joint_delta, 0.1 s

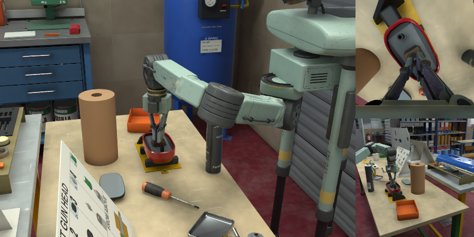R joints -42 108 79 121 68 89 41, 590 -147 95, 0 0 -100, -85 52 0, 7. Torso joints 619. Base. Camera 829 1077 690, -22 -89 -39, -97 24 1

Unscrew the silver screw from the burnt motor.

R496503501506498494261498 T501 B500500500
